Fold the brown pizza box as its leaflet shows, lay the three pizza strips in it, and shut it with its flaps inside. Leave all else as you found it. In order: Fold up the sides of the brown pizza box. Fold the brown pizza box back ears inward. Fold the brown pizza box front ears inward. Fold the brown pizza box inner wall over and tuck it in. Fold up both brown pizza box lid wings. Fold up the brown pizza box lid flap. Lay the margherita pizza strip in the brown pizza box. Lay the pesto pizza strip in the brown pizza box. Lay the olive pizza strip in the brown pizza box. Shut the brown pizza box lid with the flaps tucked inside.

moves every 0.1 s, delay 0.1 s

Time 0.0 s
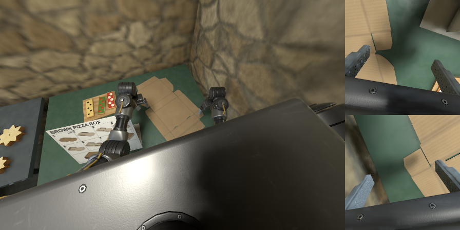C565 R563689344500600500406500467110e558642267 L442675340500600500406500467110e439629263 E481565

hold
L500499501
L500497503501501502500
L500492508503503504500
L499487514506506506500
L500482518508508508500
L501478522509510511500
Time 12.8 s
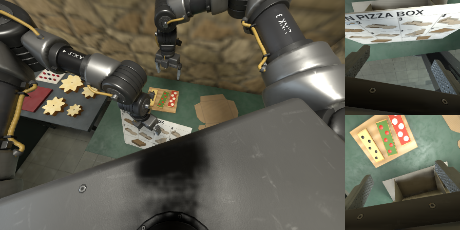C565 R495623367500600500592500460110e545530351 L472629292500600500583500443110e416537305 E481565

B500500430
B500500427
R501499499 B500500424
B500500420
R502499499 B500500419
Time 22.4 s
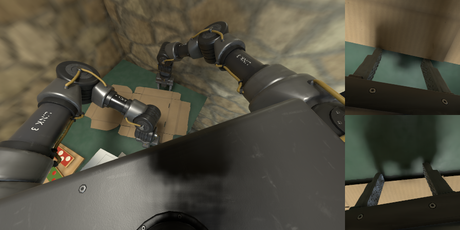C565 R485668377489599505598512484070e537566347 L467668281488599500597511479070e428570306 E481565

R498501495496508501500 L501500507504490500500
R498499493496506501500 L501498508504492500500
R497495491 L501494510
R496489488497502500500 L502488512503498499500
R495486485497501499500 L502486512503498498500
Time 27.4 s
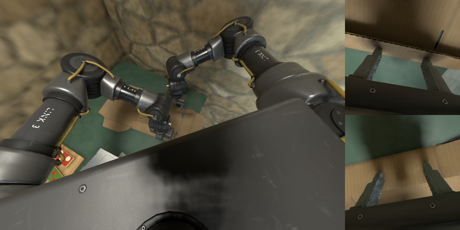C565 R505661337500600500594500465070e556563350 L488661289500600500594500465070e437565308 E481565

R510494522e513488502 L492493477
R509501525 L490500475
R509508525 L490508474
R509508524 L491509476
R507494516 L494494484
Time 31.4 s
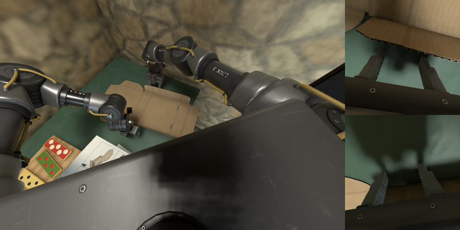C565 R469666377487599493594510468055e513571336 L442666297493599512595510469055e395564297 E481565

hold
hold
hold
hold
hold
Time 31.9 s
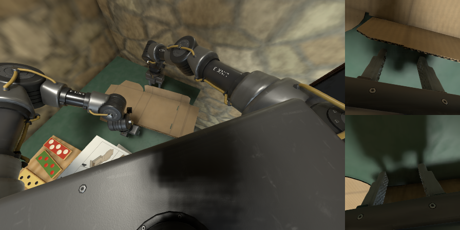C565 R469666377487599493594510468055e514570336 L442666298494599513595510469055e395564297 E481565

R501500503 L501500503
R502501505 L503501508
R499504497 L505503514
R495507486 L506506517
R494506480 L507505519
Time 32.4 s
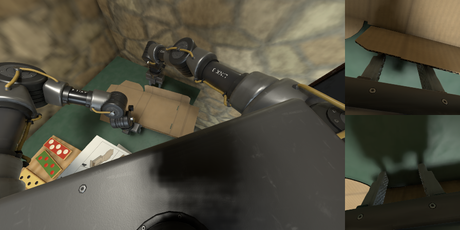C565 R469667377487599493594510468055e513571335 L443667302494599513595510469055e396564298 E481565

R493503480 L507503519
R494501483500497500500 L505501516501503500500
R494501485499493500500 L504500515501508500500
R494501488499483501500 L503501513501517500500
R492501486498472501500 L503500515502526499500e497492500
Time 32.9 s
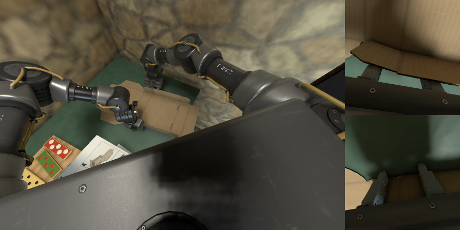C565 R466668370488599494596510475055e517570338 L445668309494599511591510460055e399564300 E481565

R493501485497467500500 L504500516503532499500e496491500
R493501484497465500500 L505500515503534499500e497492500
R495501483497464501500e485501491 L506500515503534499500e495496499
R496501483497464501500e487501491 L507500514503534499500e492504496
R498501483497465501500e488502493 L508500513502534498500e493504497
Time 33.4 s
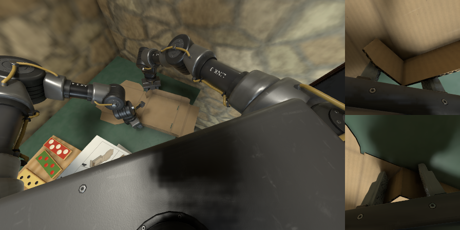C565 R465668366495599489593509536056e510568335 L447668313503599512552509415057e397560299 E481565

R499501484497465500500e489501492 L509500512502535498500
R500501485497465500500e490501492 L509500511503535498500
R501501485497465501483e492501495 L510500510504533499483e501499502
R502501488497469501500e495501496 L508500507503530499500e500501501
R503501492497474500460e496501496 L507500505503525499460
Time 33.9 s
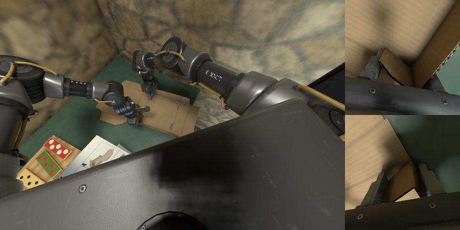C565 R467668362504599488552508585052e505568332 L451668315510599506490507401056e397560300 E481565

R501502494497482502466e502501501 L504500504504516500463
R498502494497491505467e509502507 L503499503505508501490e501503501
R497502495497496506500e512500509 L502500501505502502490
R497502497497499506500e512499509 L501500499505499503476
R497501498497500505500 L501500500504499502500
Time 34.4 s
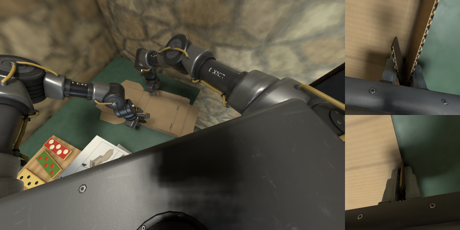C565 R469668365502600491532508595007e508568334 L451668311508600506468508406027e398560299 E481565

R499500501498500504500 L500500499503499502500
R497501499
hold
hold
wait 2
R496501495499499503514 L502501505502500500515
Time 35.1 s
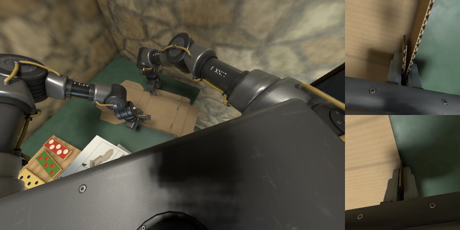C565 R470668366501600490533509594006e510567335 L451668310505600507468509406006e399560300 E481565

R495501492499499503526 L503501508502500500526
R495501490 L504500511
R495501489499500502523 L504499511501500501540
R496500488499500501500 L504500511501500501529
R496500490500500500526 L504500511501500500535
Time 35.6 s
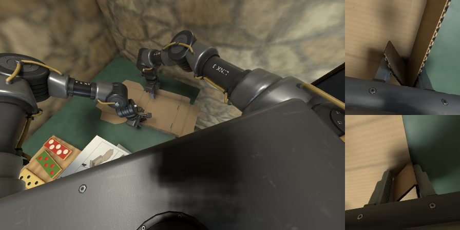C565 R468668362499599490532510594046e512566337 L452668313505599508468510406037e401560301 E481565

R496499490 L503499511
R497500492500500501524 L503499509500500500524
R498499495 L502499507
R500499500499500500514 L500499502500500500513
R501497505499500500500 L498497497
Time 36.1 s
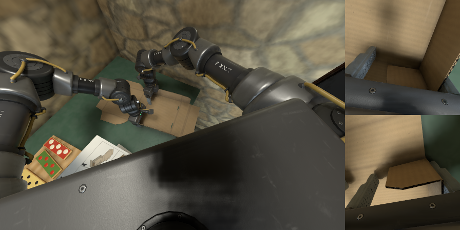C565 R467667357498600490532510594090e514565338 L453668318505599509468510406090e403559302 E481565

R503496509 L497495492
R503493510 L496492489
R504488510 L496488490
R503474507 L498475493
R504462503500502499493 L502463495500498500492
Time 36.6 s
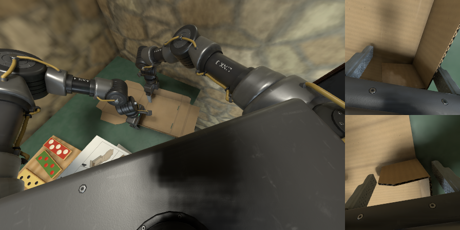C565 R468664361498599489532511594099e514563338 L452664314505599509469510406100e400557301 E481565

R517462501500515497500 L514462489499485498500
R534470501499530495484 L526470478497470496483
R547483502499541494500 L536484471496459495500
R554494503499547492490 L541495467495453494489e530508511
R555500503499549492500 L542500465494451493500e535512510
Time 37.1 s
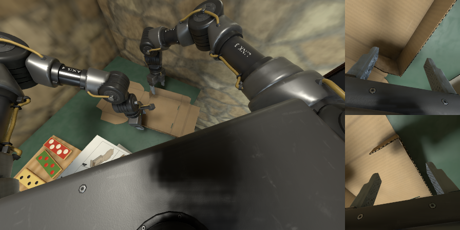C565 R480648363500599490565508575081e530552347 L461648306507599509506508401082e404548303 E481565

R555501502499550491490e549502509 L542500464494450493490e540513509
R555501501500549491500e545496507 L542500463494450494500
R553503501501548491494e541495504 L541503465494452495494
R544516500501540492500e531510501 L535517473494460495500
R533533499501530494500e520525499 L527533481495469496500
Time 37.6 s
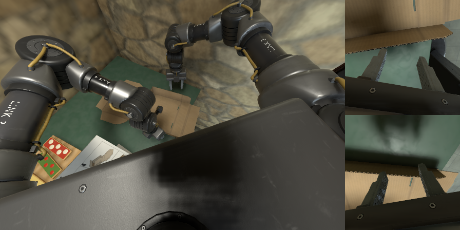C565 R509649364505599488600495496055e555551351 L483648288512599507581494442055e426555308 E481565

R516542498500516497500e507530497 L513541492497483498500
R503538498 L503537500
R499523497 L499523501
R499508498 L499508500
hold
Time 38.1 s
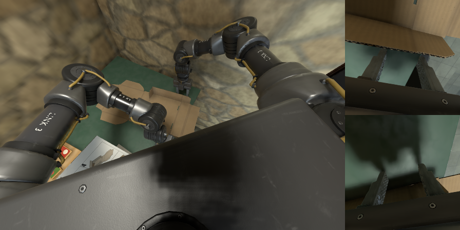C565 R518666363507599486594489469055e559564350 L491665283513599506594489468055e432572305 E481565

hold
hold
hold
R499503492 L504503509
R498505484500501500500 L509506517
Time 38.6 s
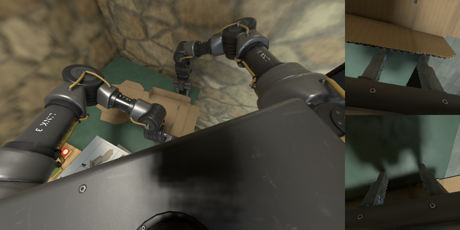C565 R517666363506599486595490469055e559564350 L490666283513599506594489468055e431572305 E481565

R496505480 L510505521
R494503481 L508503520
R494501484500503500500 L505501516500497500500
R496501486500507499500 L504500512500493500500
R497501488499517500500 L505501512501482500500
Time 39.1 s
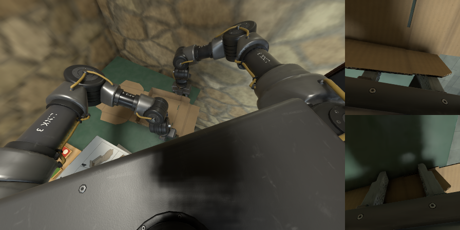C565 R515668355506599487594490466055e560566350 L494668292513599506595490469055e433572305 E481565

R496501486498526501500 L506501514502472499500
R495501485498531501500 L505501515503468499500
R494501484497534501500 L504501515503465500500
R493501484497535501500e513509497 L503501515503464500500
R492501485497534501500 L502500515503465499500
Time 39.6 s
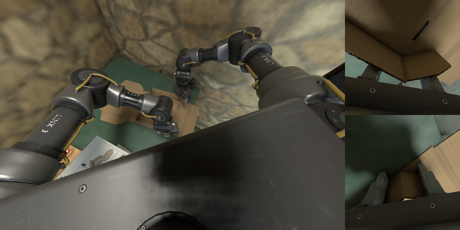C565 R515668351500599488566491426056e567570349 L496668296507599509598491517055e437575305 E481565

R491501487497533502500 L501500515503466499500e508502499
R490501487497534502500 L500500515503465499500e509500499
R490501488497534501500 L499500514503465500500e511492502
R490501490497533501483 L498500513503465500484e510493502
R490501493497531502500 L496500511503468500500e507496501
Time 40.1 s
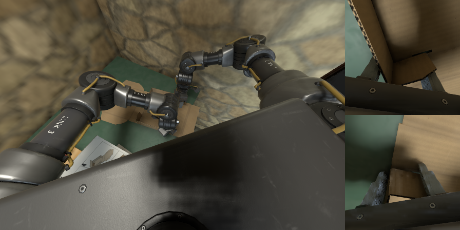C565 R511668348492599491508492401057e572574347 L495668300499599512568492573057e442576304 E481565

R492501495497526501460 L495500507503474499460e505492502
R495501498497516499460 L496500502503483498463e499493502
R496502497495506498460 L498499502503491496490e491498501
R497502497494501498470 L498499501503497495490
R497502499494499497500 L498500499503500494477
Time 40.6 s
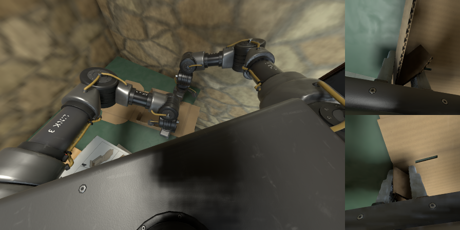C565 R510668351491600497467494406021e572576346 L492668299495600509533494594023e442574305 E481565

R499501501495499497500 L499500498502500495500
R500501501496499497500 L500500498501500496500
L500500498
hold
hold
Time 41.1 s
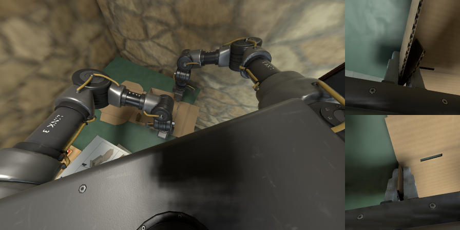C565 R510668353493599493469491405006e569576347 L491668297501600509532491594007e437575305 E481565

hold
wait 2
R500502494498501497515 L502501506501500499514
R499502492498501497526 L503501508501500499526
R497501488497501498500 L504500512
R496500489498501499534 L503500510501500499528
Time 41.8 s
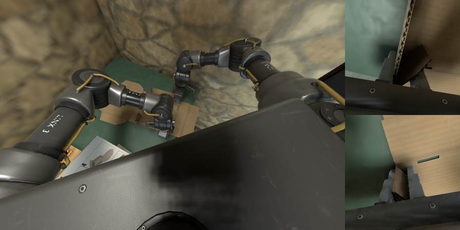C565 R509668351494599492468490406025e569576347 L492668298501600509532491594031e437575305 E481565

R496499489499500499500 L503499511
R497500490500500499527 L503499511501500500526
R497500490 L504499511
R498500491500500500524 L504499509500500500524
R498499494 L503499506
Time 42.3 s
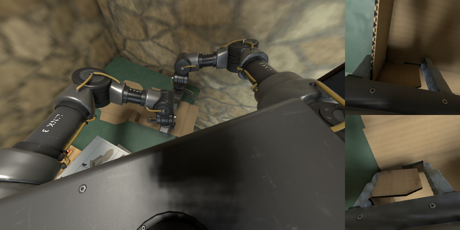C565 R508668345495599491468490406078e567577347 L494668304502599510532490594079e438574305 E481565

R500499499499500500514 L501498502500500500514
R501497504 L498496497
R503495508 L497495492
R503492510 L496493490
R503488510e501484505 L495492490
